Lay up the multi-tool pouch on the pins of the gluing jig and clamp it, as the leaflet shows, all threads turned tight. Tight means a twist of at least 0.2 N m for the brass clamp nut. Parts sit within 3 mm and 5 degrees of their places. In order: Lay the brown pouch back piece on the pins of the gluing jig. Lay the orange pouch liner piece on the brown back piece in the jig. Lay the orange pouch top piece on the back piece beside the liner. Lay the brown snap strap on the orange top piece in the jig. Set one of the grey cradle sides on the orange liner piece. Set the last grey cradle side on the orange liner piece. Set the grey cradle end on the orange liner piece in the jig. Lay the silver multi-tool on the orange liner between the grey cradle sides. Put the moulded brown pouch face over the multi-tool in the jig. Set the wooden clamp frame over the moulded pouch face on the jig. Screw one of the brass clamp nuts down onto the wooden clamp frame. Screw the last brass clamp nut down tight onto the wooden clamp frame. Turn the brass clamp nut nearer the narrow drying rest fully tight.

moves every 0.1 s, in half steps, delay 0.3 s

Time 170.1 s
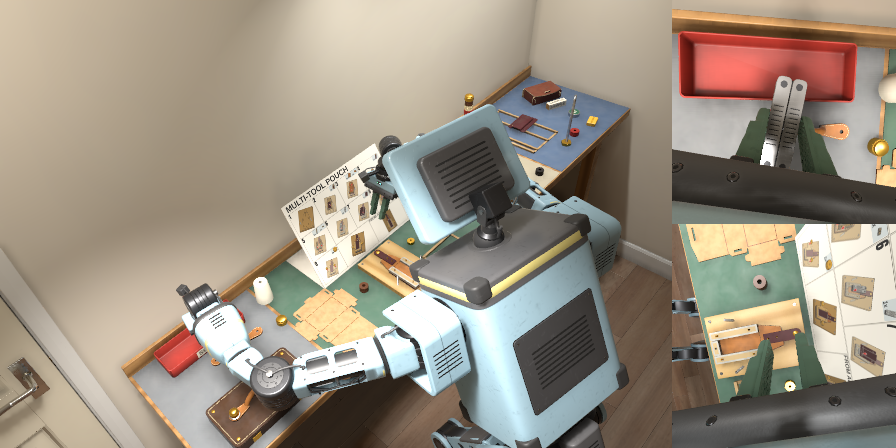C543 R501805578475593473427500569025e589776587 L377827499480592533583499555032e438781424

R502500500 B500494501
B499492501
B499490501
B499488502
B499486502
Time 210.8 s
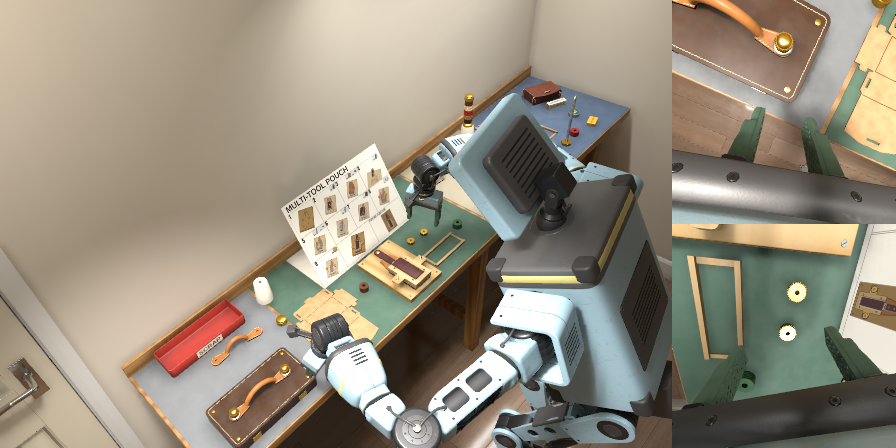C543 R539836602497600501407497537084e615773621 L454826462471594520555500583041e513781388

R500502500
hold
R500500500500500500460
R500502500500500500460
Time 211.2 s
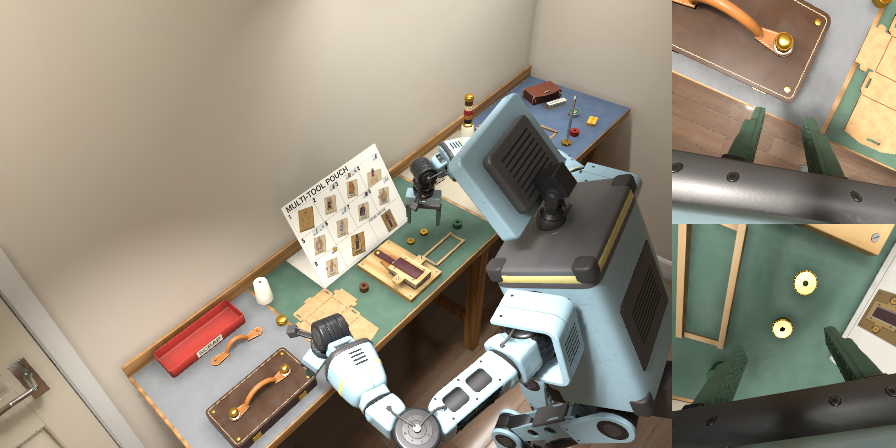C543 R539842605500600500402500521084e615776621 L454826462471594520555500583041e513781388

R500506498500500500460
R500510498500500500469
R500510498
R502510500
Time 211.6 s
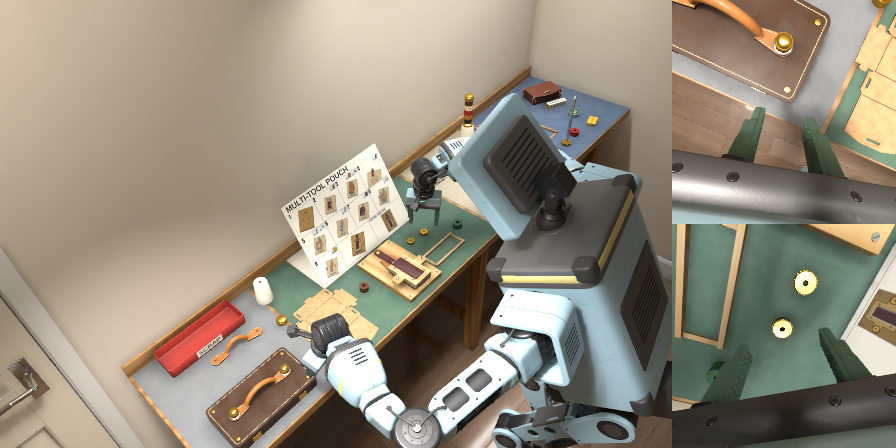C543 R540843605499600500402499521058e616776621 L454826462471594520555500583041e513781388

R502510500
R502514500
R500518498
R500526498e494504497
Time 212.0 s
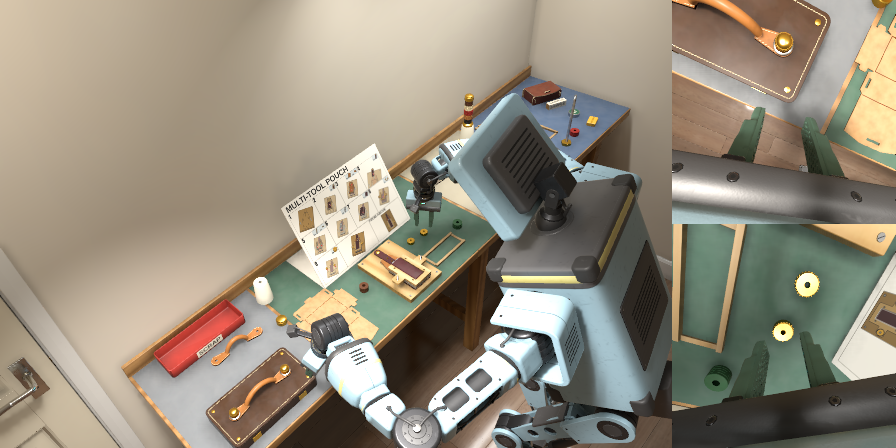C543 R540845605499600500402499521035e616777621 L454826462471594520555500583041e513781388

R500534500
R500532500
R500524500
R500512500
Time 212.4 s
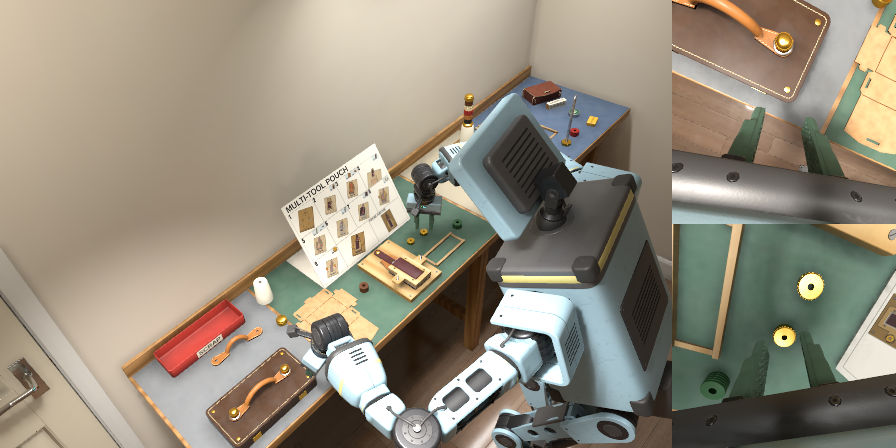C543 R540850605499600500402499521035e615779621 L454826462471594520555500583041e513781388

R500504500
hold
hold
R500500500500500500485
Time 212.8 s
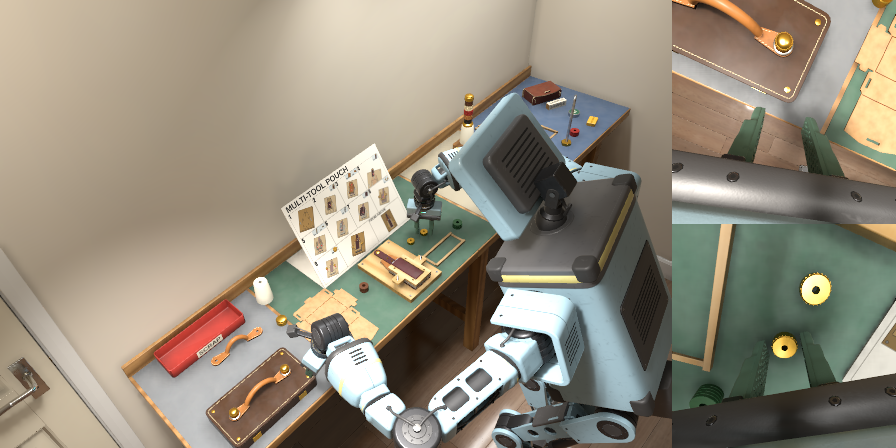C543 R540854605499600500402499522035e615780620 L454826462471594520555500583041e513781388

hold
hold
hold
R500494500
R500476500500500500494
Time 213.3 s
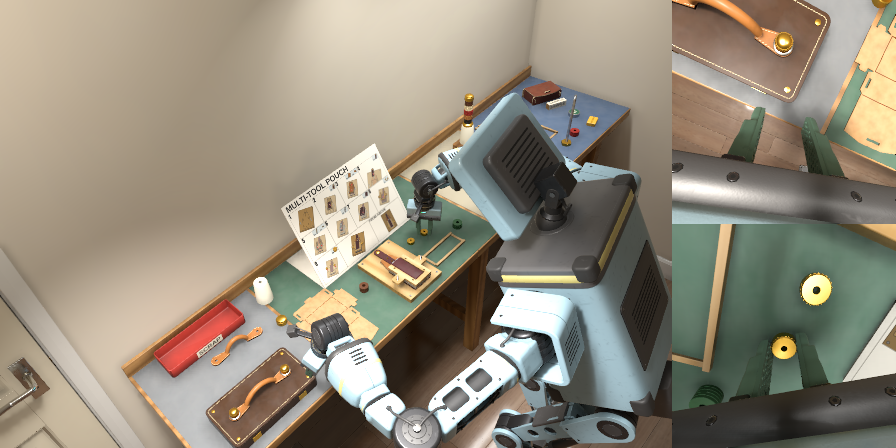C543 R540854605499600500402499522025e615780620 L454826462471594520555500583041e513781388

R498454500500496500500
R499428496500488500500
R498414486500472498500
R490424468500440498500
